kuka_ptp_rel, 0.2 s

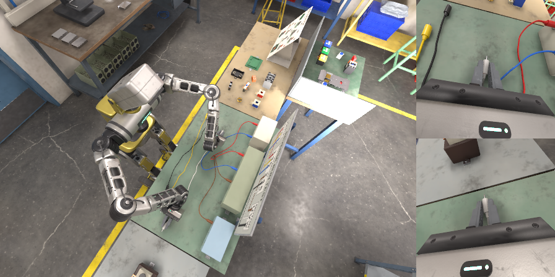R joints 99 39 -133 98 67 -101 -25, 428 -386 21, -3 -81 -59, -100 4 0, 12. L joints 96 16 -127 90 77 -105 -20, 452 246 26, 5 81 -59, 100 -6 0, 12. Torso joints 404. Base. Camera 589 -338 1154, -16 40 -90, 89 46 5

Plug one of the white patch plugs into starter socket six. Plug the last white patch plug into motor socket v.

R: PTP_REL {A1 1.06, A2 -0.34, A3 0.68, A4 -0.22, A5 0.65, A6 -0.83, A7 -1.17}
R: GRIP(0.1)
L: PTP_REL {A1 2.37, A2 -1.86, A3 1.71, A4 0.31, A5 1.57, A6 -1.86, A7 -1.48}
L: GRIP(0.1)
SET_torso({t1 1.2})
